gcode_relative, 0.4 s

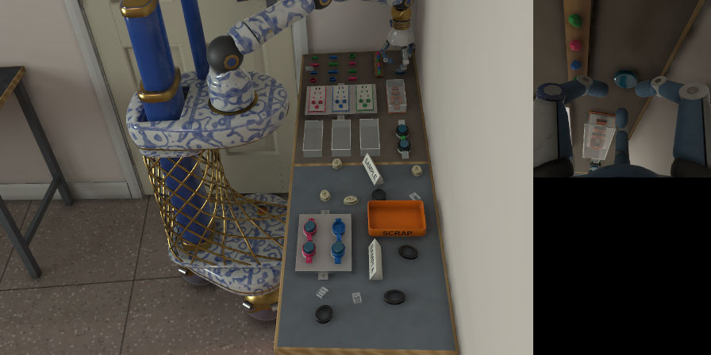R 601 318 800, -1 -1 -100, 96 -27 -1, 39, tips 0 -28 133, 24 14 133, -24 14 133. Base. Camera 450 -1625 2035, -14 73 -67, 99 10 -11

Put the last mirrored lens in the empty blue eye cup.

G91 G1 X3.1 Y6.8 Z-31.2 A0.0 B0.1 C-0.3 S39.2
